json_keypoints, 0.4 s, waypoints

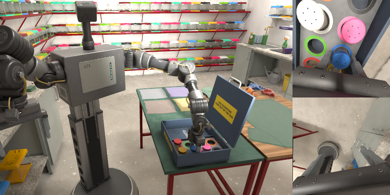R 474 -449 439, 0 0 -100, 0 -100 0, 110. L 596 293 59, 0 0 -100, 88 -47 0, 54. Base. Camera 1059 -509 799, -67 62 -42, 68 73 0
{"right": {"points": [473.6, -449.0, 559.0, 473.6, -384.0, 439.1, 473.6, -514.0, 439.0]}, "left": {"points": [596.7, 293.8, 178.7, 629.0, 275.8, 58.7, 563.7, 310.7, 58.7]}, "base": [0.0, 0.0, 0.000]}

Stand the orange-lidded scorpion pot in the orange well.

{"right": {"points": [473.7, -449.2, 559.4, 473.7, -384.1, 439.4, 473.8, -514.1, 439.4]}, "left": {"points": [595.4, 293.3, 187.6, 628.1, 276.0, 67.6, 562.8, 310.9, 67.7]}}
